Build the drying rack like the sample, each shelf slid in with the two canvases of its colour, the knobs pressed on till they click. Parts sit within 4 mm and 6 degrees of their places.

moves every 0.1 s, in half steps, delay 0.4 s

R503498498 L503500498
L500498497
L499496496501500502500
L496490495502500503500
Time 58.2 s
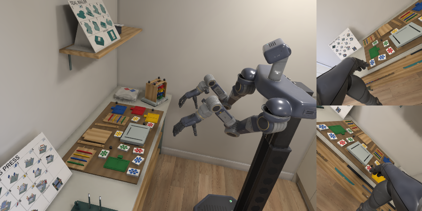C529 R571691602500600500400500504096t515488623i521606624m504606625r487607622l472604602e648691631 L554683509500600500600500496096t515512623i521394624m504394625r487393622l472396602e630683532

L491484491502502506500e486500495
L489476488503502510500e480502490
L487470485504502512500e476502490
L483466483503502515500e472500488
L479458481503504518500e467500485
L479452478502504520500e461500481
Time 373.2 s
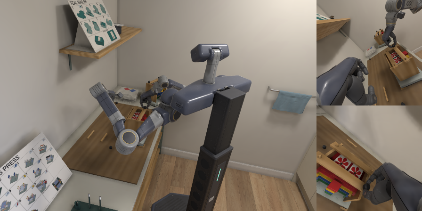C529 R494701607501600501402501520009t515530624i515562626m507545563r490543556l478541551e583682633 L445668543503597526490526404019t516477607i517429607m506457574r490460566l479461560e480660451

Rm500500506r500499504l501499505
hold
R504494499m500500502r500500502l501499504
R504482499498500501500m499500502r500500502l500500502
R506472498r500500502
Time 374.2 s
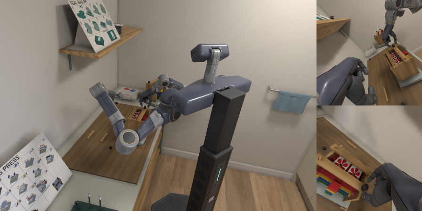C529 R494698606501600500402501520018t515524624i515570626m506545572r490540564l478539559e583681634 L445668543503597526490526404019t516477607i517429607m506457574r490460566l479461560e480660451

R510506497
R504510499
R503512500
R503514500
R506516501
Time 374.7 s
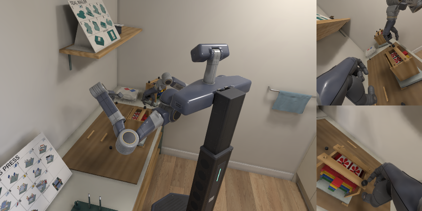C529 R499695606501600500402500520018t515524624i515570626m506544574r490540566l478539559e585681635 L446668543503597526490526404019t516477607i517429607m506457574r490460566l479461560e480660451

R506522501e512508499
R506528501e512508499
R507534503
R507536503
R507536500i499501501
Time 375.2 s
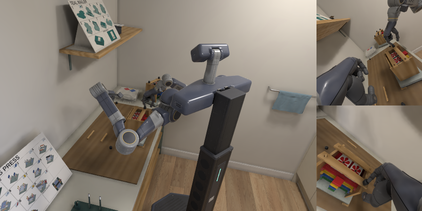C529 R499697606499600500402499520018t515524624i515570625m506543574r490540566l478539559e586683634 L446668542503597526490526404019t516477607i517429607m506457574r490460566l479461560e480660451

hold
hold
hold
R508542501i500502502
R510546503i500503502
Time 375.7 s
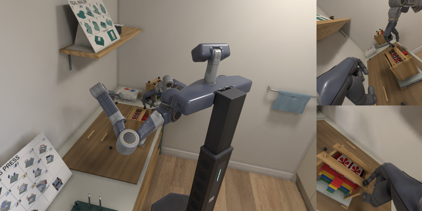C529 R499697606496600501402496520017t515524624i515568624m506543574r490540566l478539559e588684634 L446668542503597526490526404019t516477607i517429607m506457574r490460566l479461560e480660451

R510546503
R508544501498500487500
R507534500i500504502
R507520500
R506510501i500504502
R504500499
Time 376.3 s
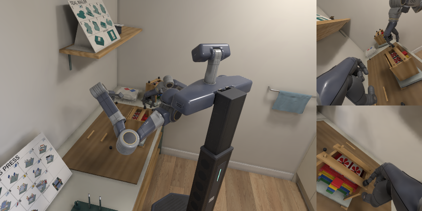C529 R499698606494600501402494520017t515524624i515568624m506543574r490540566l478539559e589684634 L446668542503597526490526404019t516477607i517429607m506457574r490460566l479461560e480660451

R503492498
R503486498
R502484499i500499500
R497488500i500498499
R488494501i500497499
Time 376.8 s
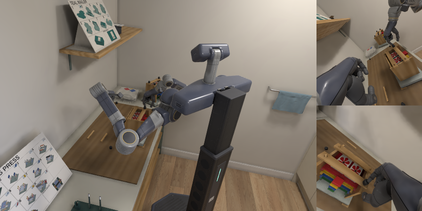C529 R499697606499600500402499520018t515524624i515570626m506543574r490540566l478539559e586682634 L445668543503597526490526404019t516477607i517429607m506457574r490460566l479461560e480660451

R481500504
R481514504
R485526503
R494526502e504508499
R503520500t500504500i500494500
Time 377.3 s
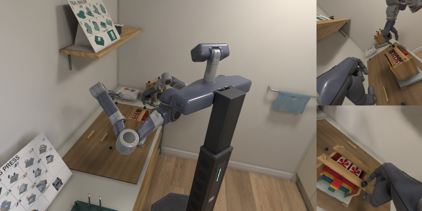C529 R497694606500600500402500520018t515524624i515570626m506543574r490540566l478539559e583680634 L446668543503597526490526404019t516477607i517429607m506457574r490460566l479461560e480660451

R504514499
R503510498t500504500i500493500
Rt500504500i501493500
R503500500t499504500i500495500
Rt500504500i500499499
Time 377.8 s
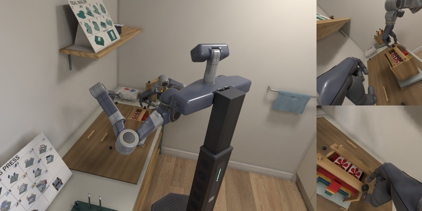C529 R494700607500600500402500520014t515526624i515566626m506543574r490540566l478539559e584682634 L445668543503597526490526404019t516477607i517429607m506457574r490460566l479461560e480660451

Rt499500500i500497499
Rt501506498i502488497m500500499r500500499
Rt501513496i503481494m500500497r500500497l501500498
Rt502518494i504478492
Rm500500497r500500497l501501497
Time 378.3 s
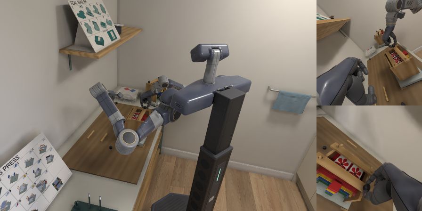C529 R494701606500600500402500520007t515531625i515562626m506544574r490540566l478539559e584682633 L445668543503597526490526404019t516477607i517429607m506457574r490460566l479461560e480660451

Rm500500497r500500497
Rm500500497l500500498
Rm500500497r500500497l500500498
hold
Rm500500497r500501497l500501498
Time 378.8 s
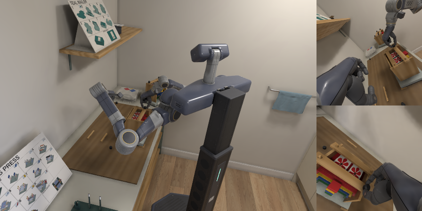C529 R494701606500600500402500520005t516531624i517559626m506544570r490540562l479540556e584682633 L445668543503597526490526404019t516477607i517429607m506457574r490460566l479461560e480660451

R504496499
R504492499m500500497r500501498l500501498
hold
hold
Rt502518494m500501499r500501499l500500499
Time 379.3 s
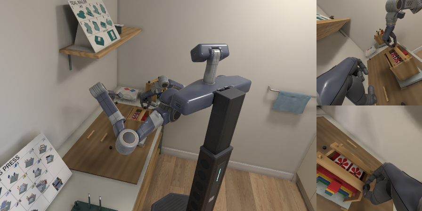C529 R494701606500600500402500520005t516531624i517559626m507544565r490541558l478541553e584682633 L445668543503597526490526404019t516477607i517429607m506457574r490460566l479461560e480660451

hold
hold
R503494500r499501499
R503492500
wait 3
R504500499
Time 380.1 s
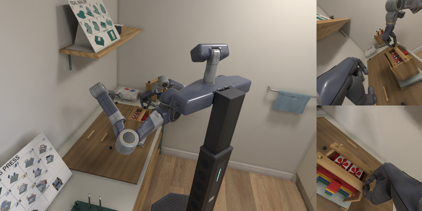C529 R494700607500600500402500520006t516531624i517559626m507545563r490542556l478541551e584682633 L445668543503597526490526404019t516477607i517429607m506457574r490460566l479461560e480660451

R504506499t502514496i501485495
Rt501505499i500495499
R504500499t500499500i500501500
Rt500497500i501501500
Rt500496500i500502499
Rt500495500i500503499
